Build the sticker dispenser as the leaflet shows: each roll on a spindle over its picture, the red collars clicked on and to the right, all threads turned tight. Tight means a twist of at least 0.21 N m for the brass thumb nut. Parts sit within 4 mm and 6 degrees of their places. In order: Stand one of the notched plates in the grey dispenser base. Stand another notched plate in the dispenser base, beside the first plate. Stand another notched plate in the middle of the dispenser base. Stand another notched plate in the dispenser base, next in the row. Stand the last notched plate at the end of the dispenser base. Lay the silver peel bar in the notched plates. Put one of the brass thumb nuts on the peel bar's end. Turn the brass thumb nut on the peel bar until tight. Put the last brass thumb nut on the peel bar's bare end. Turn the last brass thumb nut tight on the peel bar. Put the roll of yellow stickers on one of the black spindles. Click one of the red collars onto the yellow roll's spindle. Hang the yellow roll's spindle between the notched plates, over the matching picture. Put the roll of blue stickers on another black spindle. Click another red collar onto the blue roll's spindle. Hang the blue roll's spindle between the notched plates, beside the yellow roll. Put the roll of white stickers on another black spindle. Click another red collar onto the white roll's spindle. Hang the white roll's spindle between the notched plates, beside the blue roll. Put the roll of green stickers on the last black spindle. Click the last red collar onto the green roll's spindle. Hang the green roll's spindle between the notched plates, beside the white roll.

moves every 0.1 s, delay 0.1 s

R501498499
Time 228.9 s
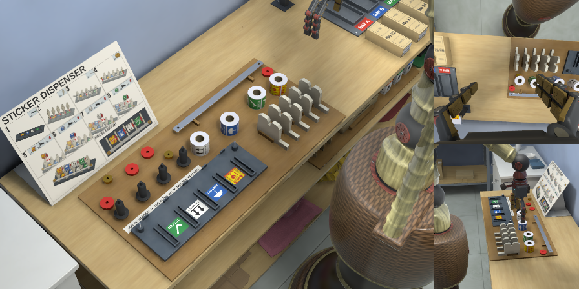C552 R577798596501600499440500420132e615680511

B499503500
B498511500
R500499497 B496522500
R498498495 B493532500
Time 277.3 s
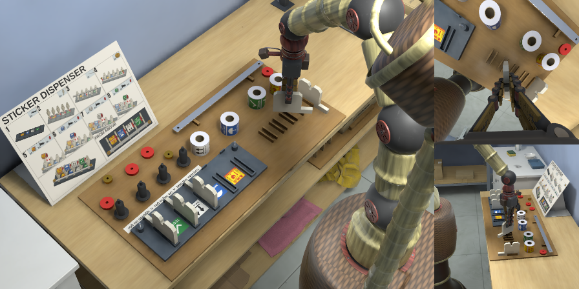C552 R551836557503600500504500600011e578696484

R479498472500467500500
R478498472500467500500
R479498472499468500500
R478498473499468500500
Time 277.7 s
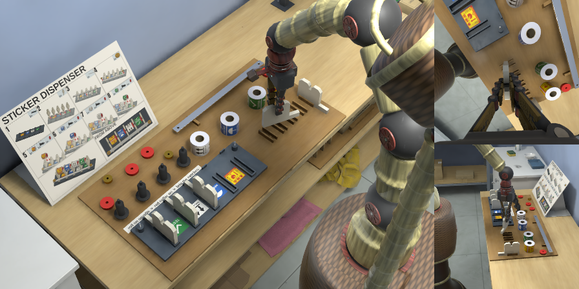C552 R541836545503600501457500591011e575694477

R478498473500467500500
R478498473500467500500
R479498472500468500500
R479498473500468500500
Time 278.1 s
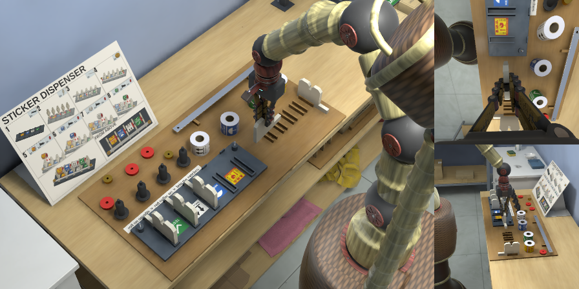C552 R532836534503600502420501560011e572692471

R479498473500467501500
R478499473500467501500
R479499473501468501500
R479498473501468501500
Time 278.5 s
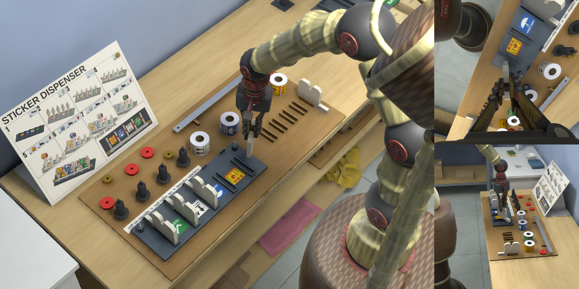C552 R522836523501600504401500516011e570690465

R479498473500467501500
R479498474500467501500
R479498474500468501500
R479498474500468500500
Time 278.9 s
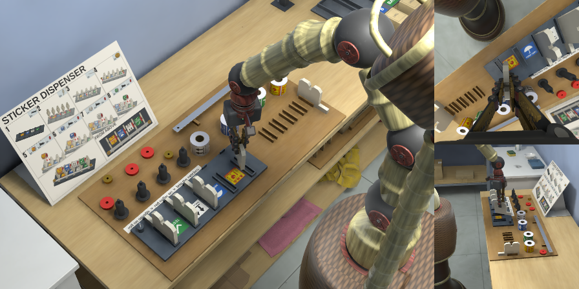C552 R513836511498600505405500468011e568689460

R479500474500468500500
R482507478500472501500
R486514483500479501500
R493517491500488501500
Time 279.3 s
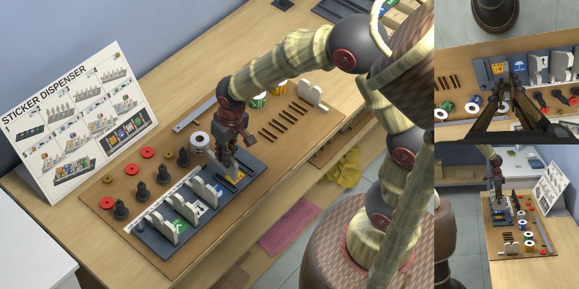C552 R505838501496600504427500431011e565690457

R499514498
R502507500
hold
hold
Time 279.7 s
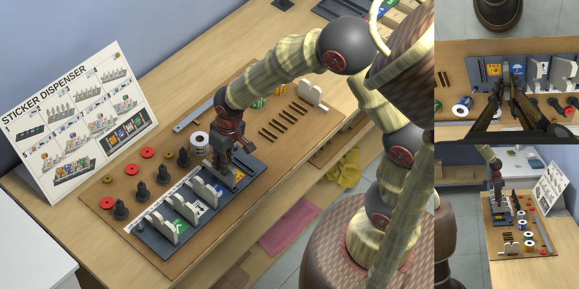C552 R503843500495600504432499426011e561692458

R501498500
hold
hold
R502498501
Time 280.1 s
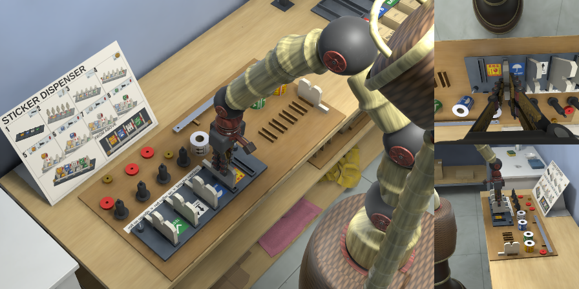C552 R503843500495600504432499426011e561692458

R502498502
hold
R502499501
hold
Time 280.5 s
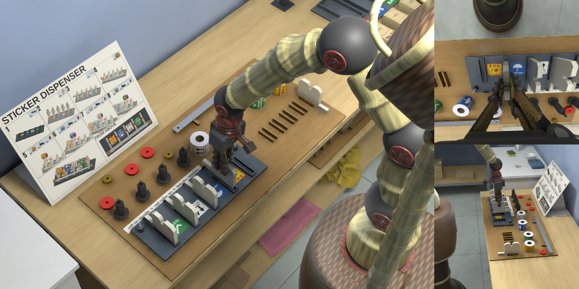C552 R503843500495600504432499426011e561692459

hold
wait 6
R501499500
R502501500
R502502499
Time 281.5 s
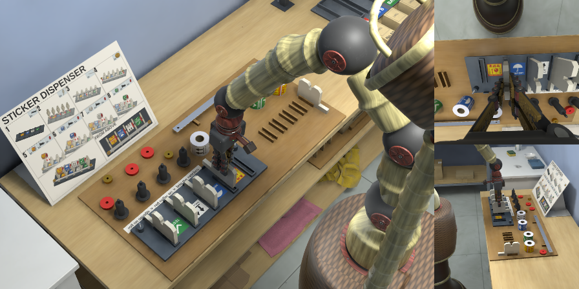C552 R504844500495600504432499427011e561692459

R501502499
R501501500
R503500501
R504500501
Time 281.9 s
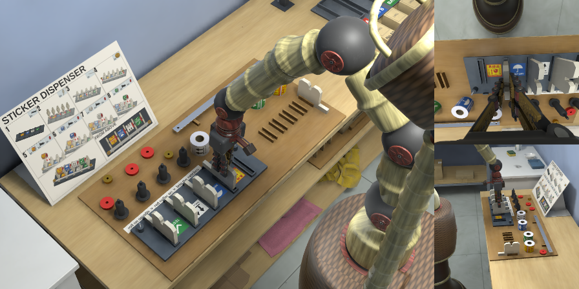C552 R504845500495600504432499427011e560693459

R503500499
R503500498
R503500498
R502501499499500500500
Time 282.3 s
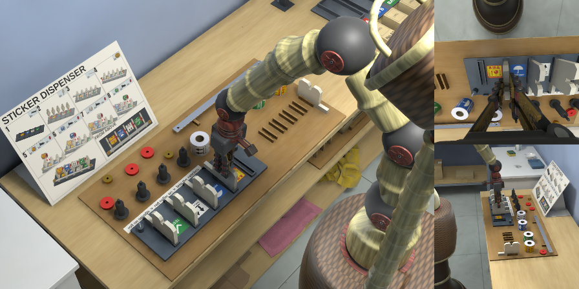C552 R504846500495600504432499427011e560693459

R501501501498500498500
R500503502497500497500
R499504502497500497500
R499504502498500498500
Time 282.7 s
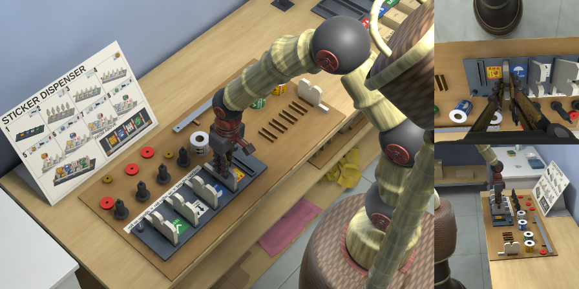C552 R504847500498600501432499427011e558694461

R500501502499500499500
hold
R501499500500500500500
hold
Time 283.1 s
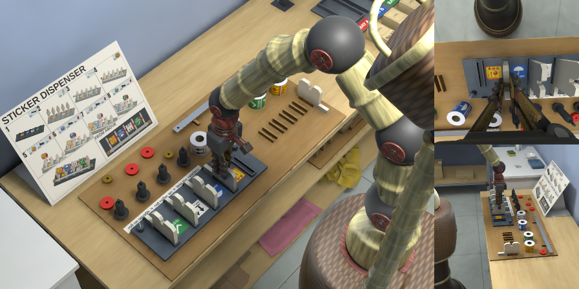C552 R503848500500600499432499427011e556696463

R501498500
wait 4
R501499500500500500513
hold
hold
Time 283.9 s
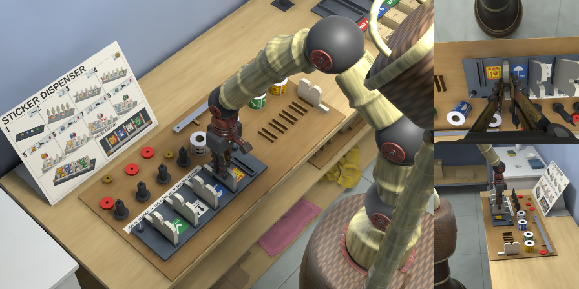C552 R503848500500600499432499427011e556696463

hold
hold
hold
hold
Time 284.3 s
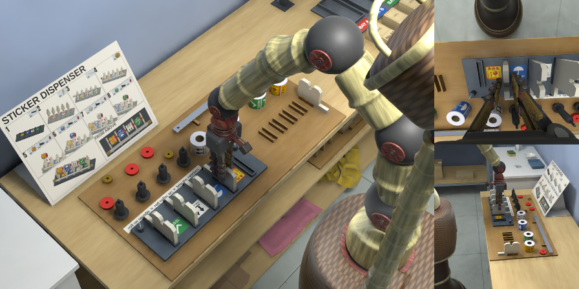C552 R503848500500600499432499427024e555696463

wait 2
R502492500
R502484501
R504471503500503500500
R507462506500507500500
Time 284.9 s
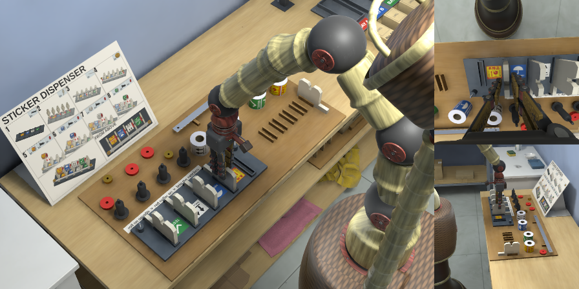C552 R503846500500600499432499427024e557695462

R515466515500517500500
R522477524500527500506
R526490530499532500500
R527496531500533499500
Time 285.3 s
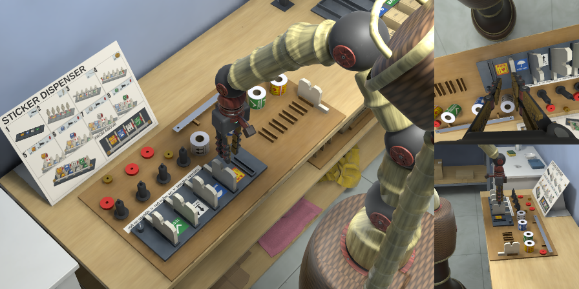C552 R509833506500600499417499445024e566689459

R527499530500533499500
R527499529501533499500
R527499529501533499500
R527499529501533499500
